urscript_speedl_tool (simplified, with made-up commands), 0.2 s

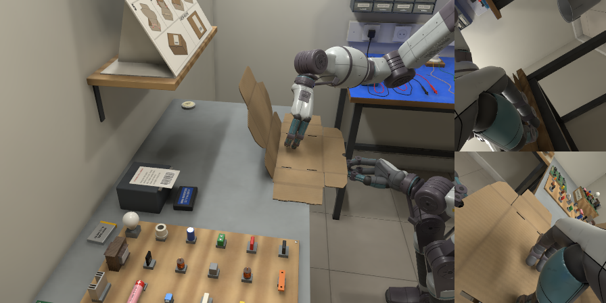R 213 642 1063, -24 97 2, -21 -3 -98, 52, tips 21 22 153, 30 94 154, 6 94 154. L 372 701 948, -98 7 20, -20 0 -98, 0, tips 20 -51 152, 30 -65 155, 6 -63 154. Base. Camera 1467, -1 55 84, 100 1 0

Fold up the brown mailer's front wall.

right: speedl(in_tool([0.011, -0.001, 0.040, 0.00, 0.00, 0.00]), a=5)
right: rq_move(144)
right: set_thumb([0.000, 0.000, 0.000])
right: set_index([0.000, 0.000, 0.000])
right: set_middle([0.000, 0.000, 0.000])
left: speedl(in_tool([-0.006, 0.003, 0.078, 0.00, 0.00, 0.00]), a=5)
left: rq_move(255)
left: set_thumb([0.000, 0.000, 0.000])
left: set_index([0.000, 0.000, 0.000])
left: set_middle([0.000, 0.000, 0.000])
set_base([0.000, 0.000, 0.00])
